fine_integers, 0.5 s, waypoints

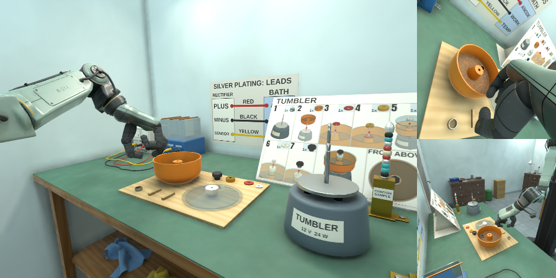R 576 289 103, -4 -20 -98, 98 -22 1, 12, tips 22 35 129, 23 78 131, 8 53 89, -13 49 80. Camera 334 -336 272, 59 79 -18, 79 -61 -4
57650,28888,10315,23410,18693,-2350,1161,2237,3462,12880,2315,7807,13107,808,5260,8945,-1336,4861,7972

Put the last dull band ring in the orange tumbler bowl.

53675,29130,7378,28433,13375,29,1182,2248,3426,12883,2303,7792,13097,805,5279,8897,-1334,4860,7980
